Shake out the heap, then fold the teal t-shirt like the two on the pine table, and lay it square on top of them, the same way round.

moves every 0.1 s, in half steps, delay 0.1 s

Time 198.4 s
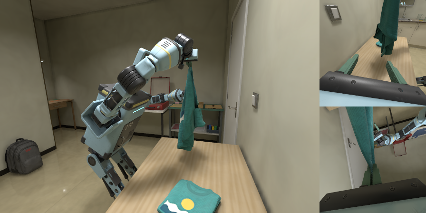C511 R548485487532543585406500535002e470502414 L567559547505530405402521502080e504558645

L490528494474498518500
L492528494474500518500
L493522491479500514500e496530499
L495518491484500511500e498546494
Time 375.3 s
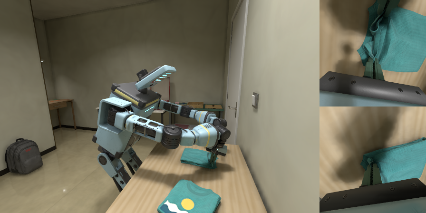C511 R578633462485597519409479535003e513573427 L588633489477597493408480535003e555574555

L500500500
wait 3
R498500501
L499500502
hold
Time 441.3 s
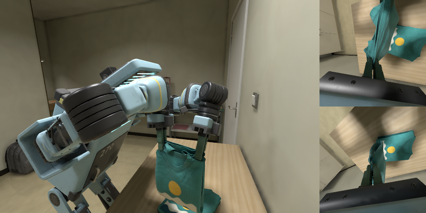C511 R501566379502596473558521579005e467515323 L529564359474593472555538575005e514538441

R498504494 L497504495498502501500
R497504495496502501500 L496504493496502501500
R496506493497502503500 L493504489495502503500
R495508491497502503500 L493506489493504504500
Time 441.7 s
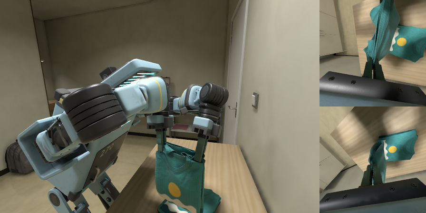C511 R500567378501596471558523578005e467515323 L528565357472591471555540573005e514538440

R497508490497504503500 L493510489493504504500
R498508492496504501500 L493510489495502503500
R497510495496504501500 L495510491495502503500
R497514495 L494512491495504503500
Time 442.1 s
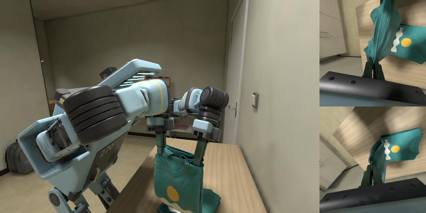C511 R500569376498595469560526576005e468516323 L527566355469589467555545570005e514541440

R497516495497502503500 L494516493495504503500e505510505
R497518495 L496518493495502503500e506510509
R497518495499502502500 L497518495495500503500
R497516497498502501500 L497516495495502503500
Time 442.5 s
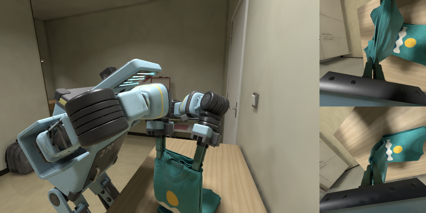C511 R499573375496595467560528575005e468517322 L525570353466587465555549568005e515543441

R499512498498502501500 L497512495
R499508498498502501500 L497510497
R499506498 L499506498498500501500
L500502500
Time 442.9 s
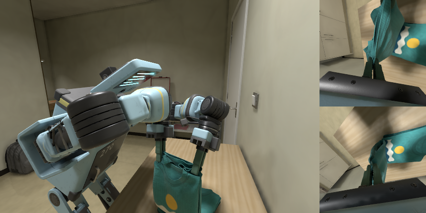C511 R499575374495594466561529574005e469519322 L525573352464586463555551566005e516546441

hold
hold
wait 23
L500502500
R500502500 L500504500
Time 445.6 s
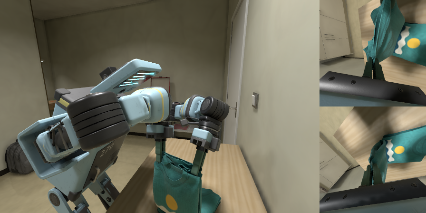C511 R499575374496594466561529574005e469519322 L525573352464586463554552566005e516546442

R500506500 L500508500
R498510501 L500510500
R498514501501500502500 L502514501
R500514500 L502516501
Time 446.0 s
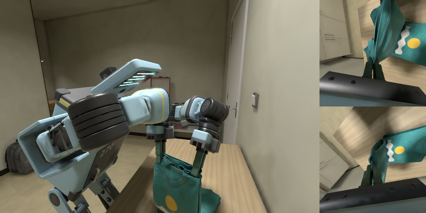C511 R499576374496594466561529574005e469520322 L525574352464586463554552566005e517547442

R500514500 L502516501
R501514502 L503514503
R503514503 L503514505500498500500
R503514505500498500500 L504514507
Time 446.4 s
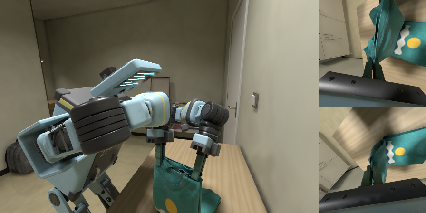C511 R498580374495594467561529574005e470521322 L525578353464586463555552566005e517550443

R504514507 L506512509
R506512509e507498511 L507510511
R509508510 L509508510
R507506511 L509508512500498500500
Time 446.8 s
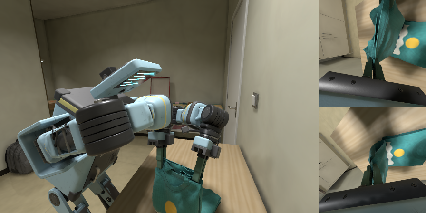C511 R500583376495594467560530575005e471522323 L527580355464586462554552567005e519552445

R507506511500498500500 L507506511
R506504509 L506504509
R506502507 L504502507
hold
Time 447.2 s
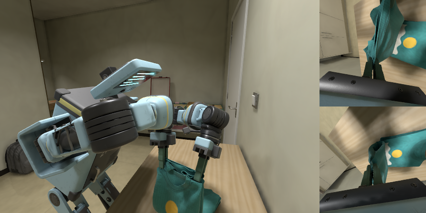C511 R501584378495594467559529575005e473522325 L528582357465586462553552567005e520553448

L501500502
hold
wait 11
R501500502 L502500501
R503500505 L503500503
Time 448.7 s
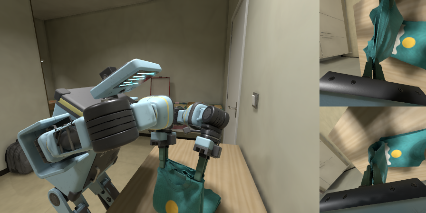C511 R501584379495594467559529575005e473523326 L529582357465586462553551567005e521553448

R506500509 L506500507
R507502511 L509502510498500499500
R510504514 L512504515
R513504517499500498500 L513504519500498500500
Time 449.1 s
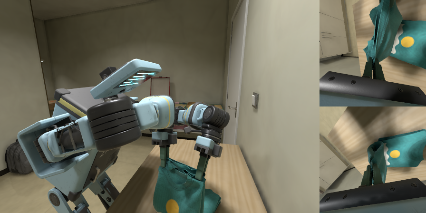C511 R503584380495594467559529575005e475523327 L530582359465586461553552567005e522554450

R516506521 L514506521500498500500
R516508523 L516508523
R518512522498500501500 L518512522e510502522
R518514522 L518514522
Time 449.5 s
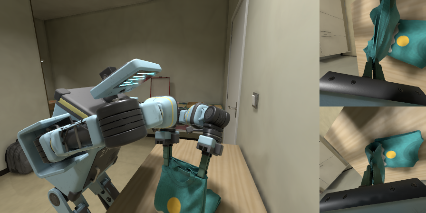C511 R506586385496594467559529575005e478524332 L533584364466586461553552567005e524556454

R516516521 L516516523
R516518521500498500500 L516520523
R516522521 L516522521500500500500
R516524521 L516524521
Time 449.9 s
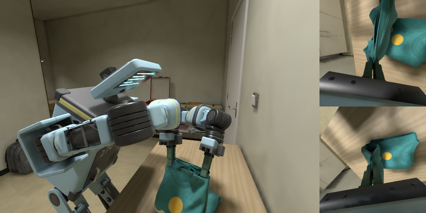C511 R510590390496594466558530576005e481526337 L537587368466586461553552567005e526557459

R515524519498500501500 L516526521
R515524519 L513526519500500500500
R513524519 L513526519
R513522519 L515524519
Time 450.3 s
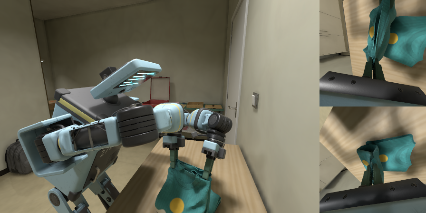C511 R513595394495594465558531576005e485529342 L540593373466586461552552568005e527561463

R513522517 L515524519502500499500
R513524517498498501500 L513524519
R513524517 L513526519
R513524517 L513526519
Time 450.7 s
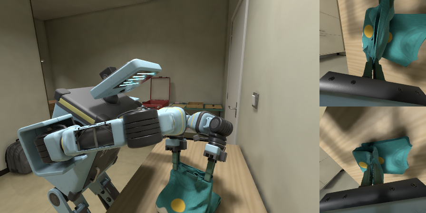C511 R516600398495593464557532576005e487532347 L544598377466586462552551568005e528564466

R513526517 L513526519
R513526517 L513526517502500499500
R512524515498500501500 L513526517
R512524515 L513526519
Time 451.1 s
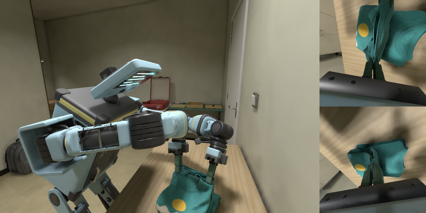C511 R519606402495593464557532576005e489536352 L546604381466586463552550569005e528567469

R512524515 L513526519500498500500e504506515
R513526517 L513526517
R513526517498500501500 L513526517501500498500
R512526515 L513528517
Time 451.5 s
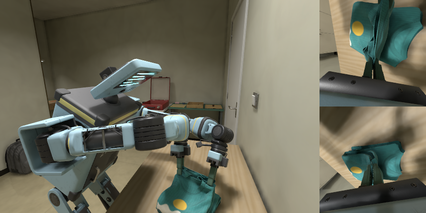C511 R521611405495593463557533576005e491540357 L549610385466586463552550569005e528569472

R512524513 L513526517
R510524514 L512524515
R509522512500498500500 L510522514
R507518511 L507518512502500499500
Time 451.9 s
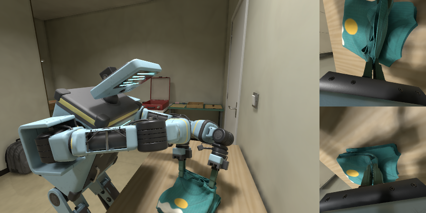C511 R524617408495593463556534576005e492544362 L552616388467587463552549570005e528571474

R506514509498500501500 L506514509
R506510507 L506512507
R503508505 L503508505
L503504503
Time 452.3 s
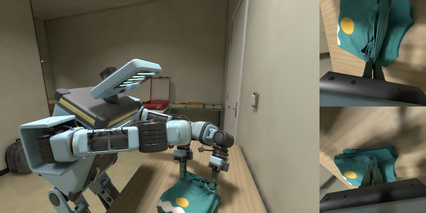C511 R525620410494592462556534576005e493546365 L553619390467587464552549570005e528573474

R500502500
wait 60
R501500502 L501502502
R503502503
R503504505 L503502505
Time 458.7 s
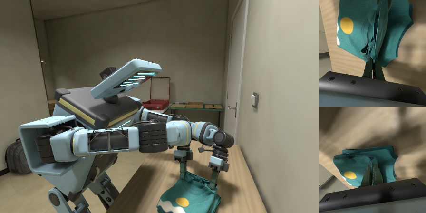C511 R525620410495592462556534576005e493547365 L554619391467587464552549570005e528573475

R503504505 L504504507498498501500
R505504509 L505506509
R507506511 L505506511
R507508511501500502500 L506506509
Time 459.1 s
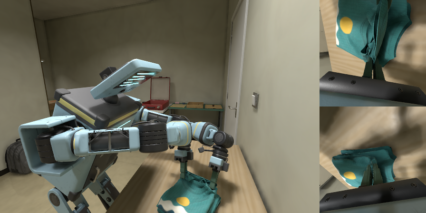C511 R526621412494592462556534576005e493548367 L554620392467587463551549570005e528574476

R506508509 L506508509
R506508509 L506510509499500502500
R506510507 L506510509
R506510507 L505512509
